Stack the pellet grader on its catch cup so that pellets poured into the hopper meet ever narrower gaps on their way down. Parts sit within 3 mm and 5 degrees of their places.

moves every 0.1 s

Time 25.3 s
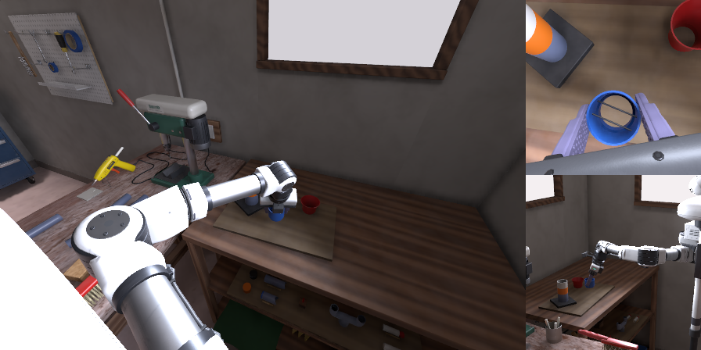C535 R515625387500592540600500499055e446563305

R478462528500495500500
R477462528500495500500
R477462529500496500500
R477462529500496500500
R476468530500496500500
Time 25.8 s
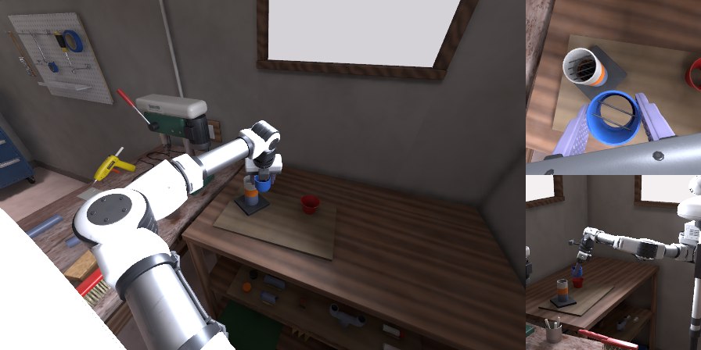C535 R502604403498592539600500507055e449556306

R473476532501496501500
R476488530501496500500
R481501524500497500500
R488507515500498501500
hold
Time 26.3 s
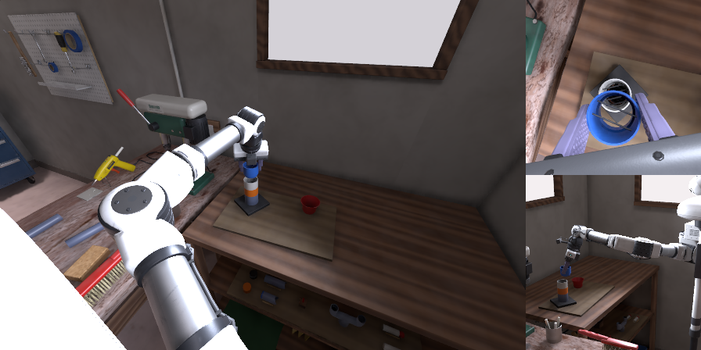C535 R493601415495592539599500512055e455556311

hold
hold
hold
R499506505
R499512509
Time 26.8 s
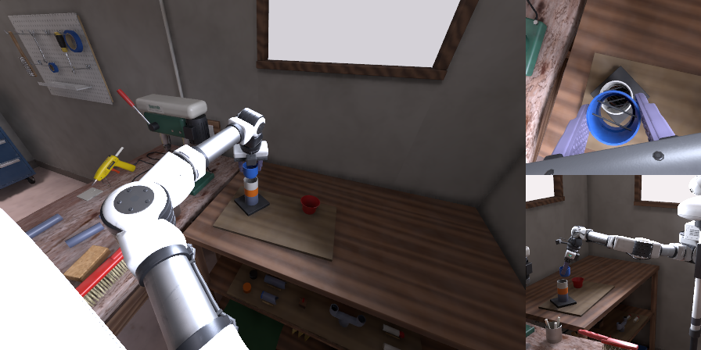C534 R492603416495592539599500512055e455556312

R499515510
R499514509
R499511507
R499509504
R499509501
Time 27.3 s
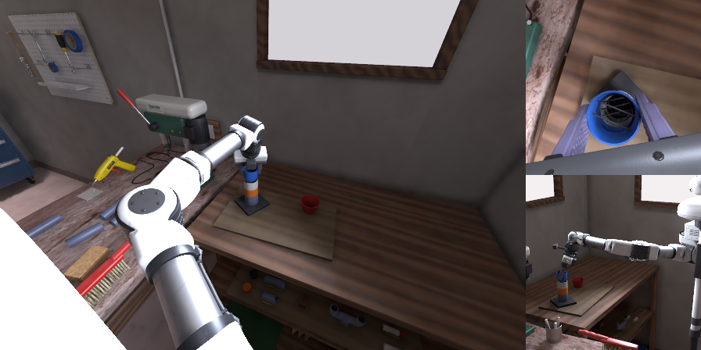C535 R492609420495592539599500512055e457560315

R500509500
R500508500
R500507500
R500504500
hold
hold
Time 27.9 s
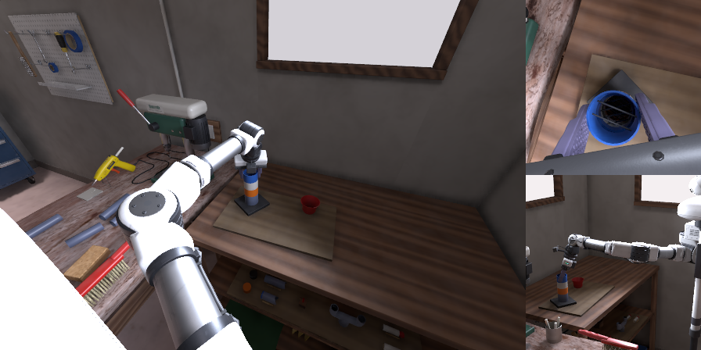C535 R492612420495592539599500512055e457562315

R500501500500500500540
R500501500500500500540
R500501500500500500540
R500501500500500500540
R500501500500500500540
R500500500500500500527
hold
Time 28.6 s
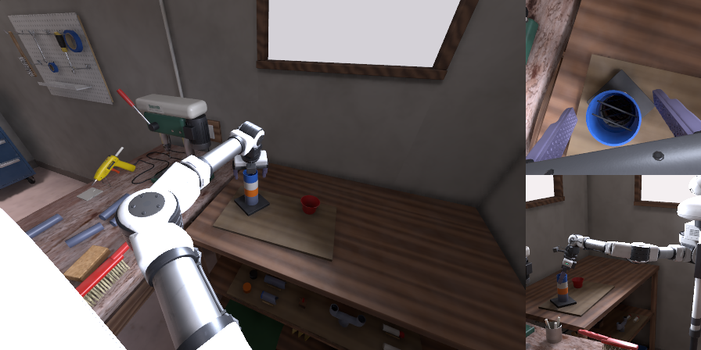C535 R492613420495592539599500512102e456562315

hold
R500493497
R501482493
R504469487500501499500
R509461481500503499500
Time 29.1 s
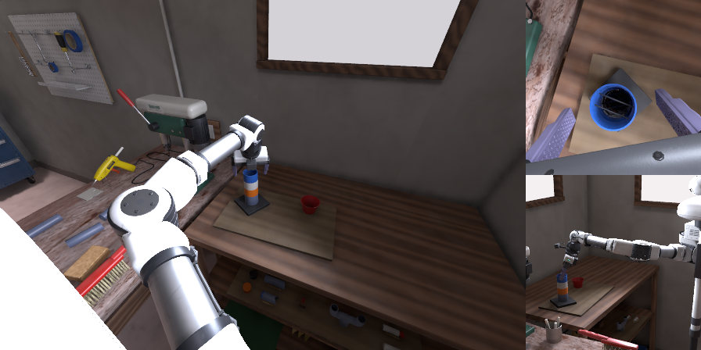C535 R493606417496592540599500512102e455558312

R521466480500505500500
R537484482500507501500
R548503486500508500500
R551516491500508500500
R551523494500508500500
